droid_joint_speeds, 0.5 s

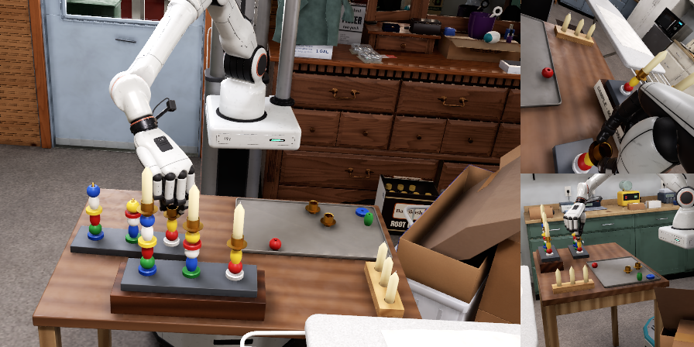R joints 33 36 89 30 63 -118, 654 -219 128, 1 2 -100, 77 64 2, 6, tips 10 46 176, 30 83 178, 10 63 99, -14 59 89, -31 58 80. Torso joints 536. Camera 1935 -220 874, -88 14 -45, 12 99 8

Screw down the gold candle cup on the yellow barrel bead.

[0.00, 0.00, 0.00, 0.00, 0.00, 0.00, 1.00, -0.001, -0.023, 0.004, -0.009, 0.022, 0.005, 0.000, 0.000, 0.000, 0.000, 0.000, 0.000, 0.000, 0.000, 0.000, 0.000]
